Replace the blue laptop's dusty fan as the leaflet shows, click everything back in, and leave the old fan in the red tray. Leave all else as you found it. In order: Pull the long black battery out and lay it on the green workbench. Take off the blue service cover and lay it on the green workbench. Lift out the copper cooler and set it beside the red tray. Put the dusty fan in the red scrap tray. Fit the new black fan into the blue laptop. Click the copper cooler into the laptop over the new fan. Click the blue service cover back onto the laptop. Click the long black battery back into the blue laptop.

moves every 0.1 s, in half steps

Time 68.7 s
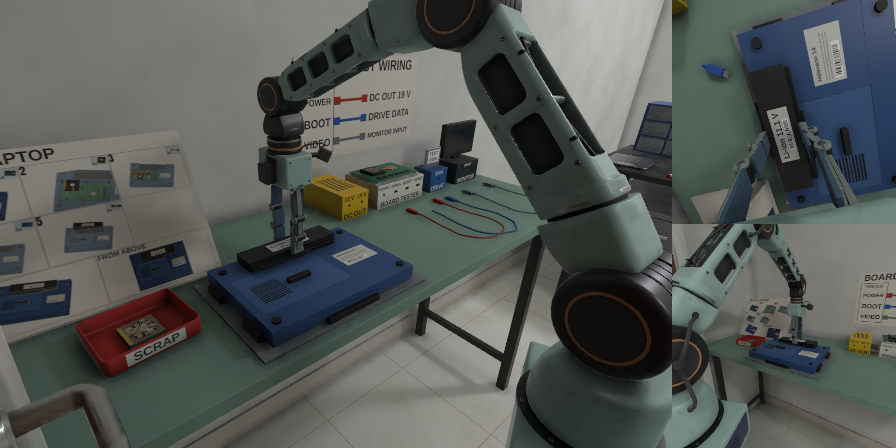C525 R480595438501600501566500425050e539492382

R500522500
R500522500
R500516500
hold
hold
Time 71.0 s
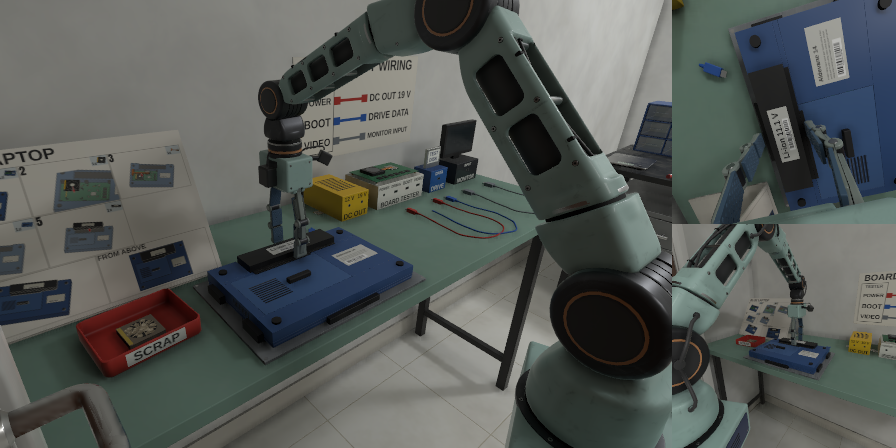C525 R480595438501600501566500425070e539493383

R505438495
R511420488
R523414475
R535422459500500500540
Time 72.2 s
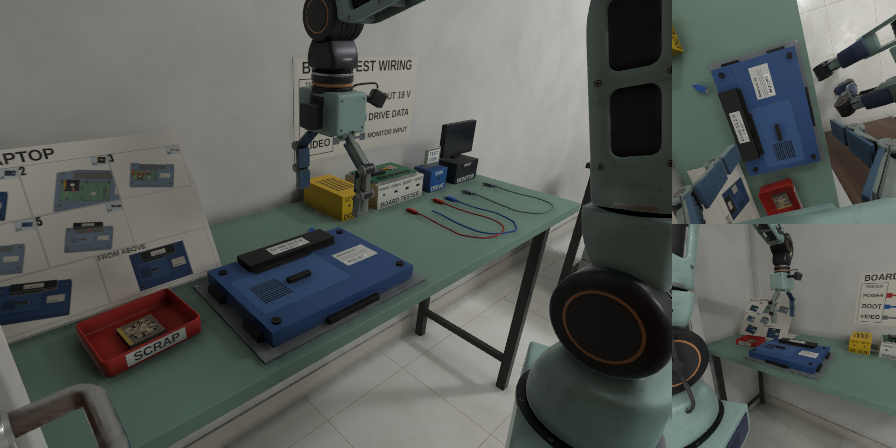C525 R501564414500600502566501425138e563473354

hold
R500502500
hold
hold
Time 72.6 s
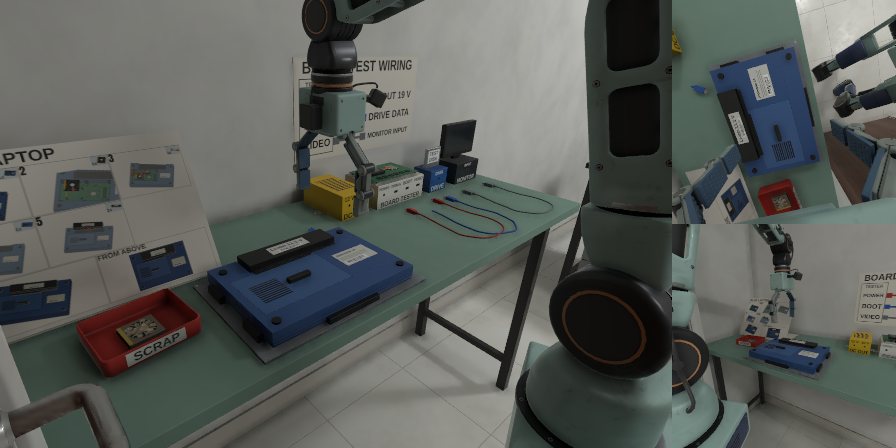C525 R501564414501600501566501425138e563473354

hold
hold
hold
hold
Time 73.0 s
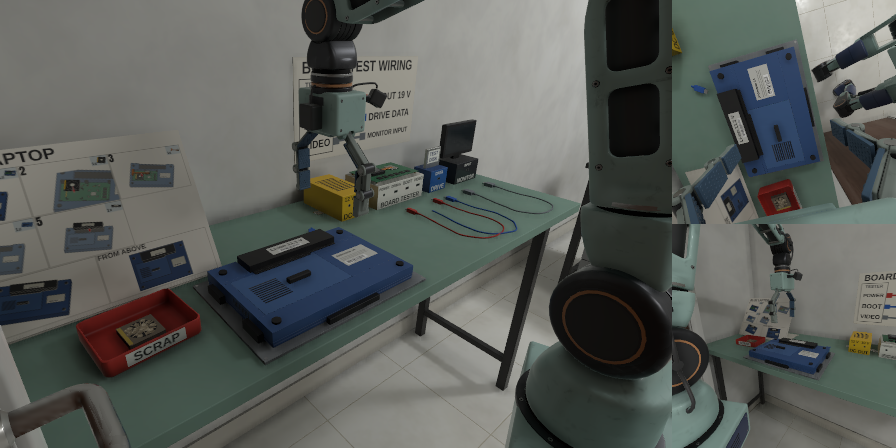C525 R501564414501600501566501425138e563473354

hold
hold
hold
hold
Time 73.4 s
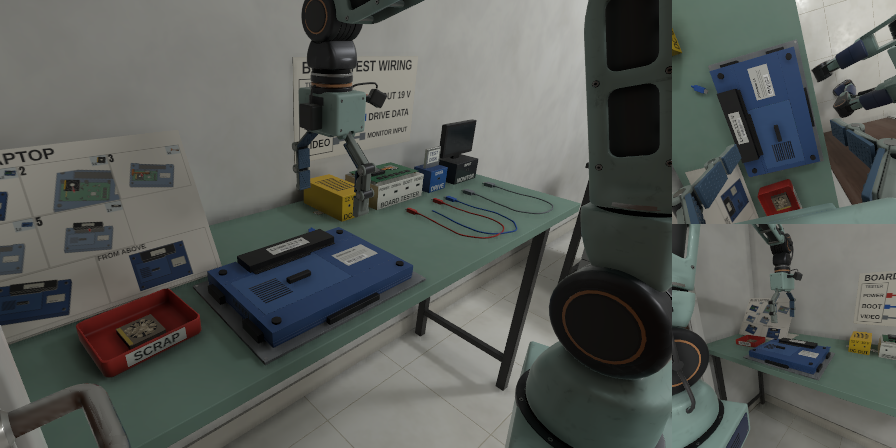C525 R501564414501600501566501425138e563473354

done
